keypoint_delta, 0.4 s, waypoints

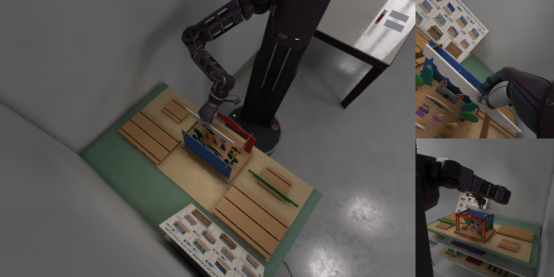R 3 843 465, -5 100 -5, -64 -7 -77, 0, tips 12 33 104, 20 45 105, 5 44 105, -9 36 47, -18 35 43. Base. Camera 1953, 0 90 43, 100 0 0

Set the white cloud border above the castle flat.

R524516458500500500500500500t499513495i498494497m500494497r501499501l500500500 B500500500
